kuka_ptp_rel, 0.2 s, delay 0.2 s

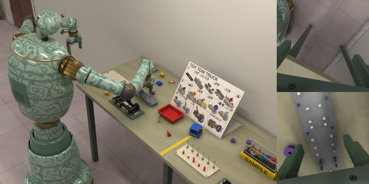R joints 57 54 -49 88 104 -114 -18, 516 -390 46, -1 -1 -100, -98 18 0, 72. L joints 98 52 -90 109 123 -108 13, 479 243 151, 0 0 -100, 98 19 0, 110. Torso joints 275. Base. Camera -928 -1592 1410, 61 54 -58, 66 -75 0

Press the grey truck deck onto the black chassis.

R: PTP_REL {A1 -0.37, A2 -0.31, A3 -0.12, A4 -0.38, A5 -0.59, A6 0.55, A7 -0.34}
R: GRIP(63.9)
